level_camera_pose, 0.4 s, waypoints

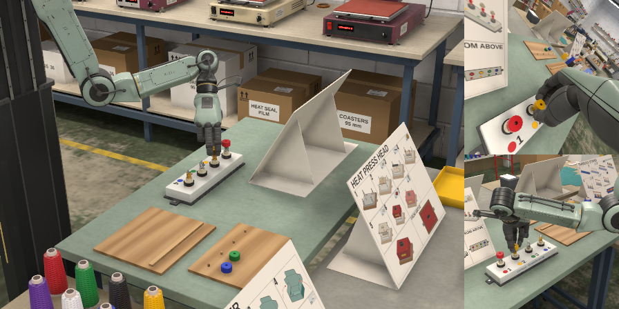R -71 888 1892, 0 100 0, -2 0 -100, 23, tips 19 35 149, 31 77 150, 8 78 150, -14 51 67. Base. Camera 988, -1 43 90, 100 2 0
R482722723500600500498500400023t500500500i500500500m500500500r500500500 B500500500

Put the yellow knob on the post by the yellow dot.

R482722723501600500556500417033t500495500i500504500m500504499r501496510
